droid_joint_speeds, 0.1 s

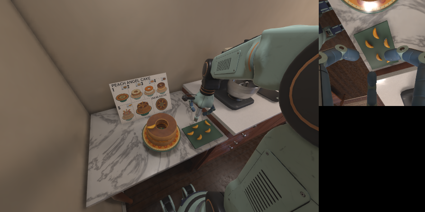R joints 26 -4 115 5 61 23, 319 -150 224, -1 1 -100, 62 -78 -1, 47, tips 0 -32 133, 27 16 133, -27 16 133. Torso joints 248. Base. Camera 50 179 650, 67 -27 -69, -38 -93 0

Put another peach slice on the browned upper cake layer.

[0.06, 0.44, 0.40, 0.05, -0.85, -0.30, 0.67, 0.000, 0.000, 0.000, 0.000, 0.000, 0.000, 0.000, 0.000, 0.000, 0.000, 0.000, 0.000, 0.00]
